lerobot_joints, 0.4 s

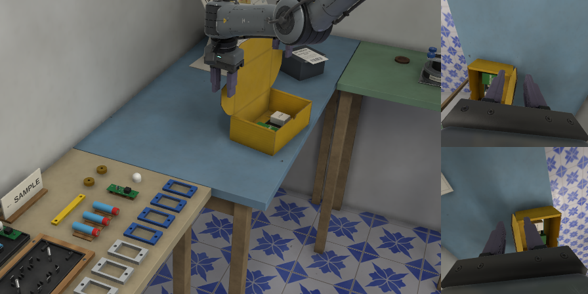R joints 28 20 -8 54 -71 -64 -21, 516 -318 188, -1 5 -100, -100 4 1, 37. L joints 34 -7 -26 45 -42 -73 -25, 529 9 189, -1 -5 -100, 100 -3 0, 38. Torso joints 774. Base. Camera -173 1222 913, 42 -73 -54, -85 -52 4
{"right_j1.pos": 27.8, "right_j2.pos": 19.9, "right_j3.pos": -8.0, "right_j4.pos": 53.9, "right_j5.pos": -71.1, "right_j6.pos": -64.2, "right_j7.pos": -20.9, "right_grip.pos": 39, "left_j1.pos": 33.8, "left_j2.pos": -6.9, "left_j3.pos": -25.7, "left_j4.pos": 44.6, "left_j5.pos": -42.3, "left_j6.pos": -73.0, "left_j7.pos": -25.1, "left_grip.pos": 40, "t1.pos": 774.5, "forward.pos": 0.0, "left.pos": 0.0, "turn_left.pos": 0.0}

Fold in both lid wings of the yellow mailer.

{"right_j1.pos": 27.6, "right_j2.pos": 19.1, "right_j3.pos": -8.6, "right_j4.pos": 54.3, "right_j5.pos": -70.7, "right_j6.pos": -64.6, "right_j7.pos": -20.3, "right_grip.pos": 39, "left_j1.pos": 34.9, "left_j2.pos": -8.3, "left_j3.pos": -27.4, "left_j4.pos": 42.2, "left_j5.pos": -40.0, "left_j6.pos": -71.7, "left_j7.pos": -25.4, "left_grip.pos": 40, "t1.pos": 774.5, "forward.pos": 0.2, "left.pos": 0.0, "turn_left.pos": 0.0}
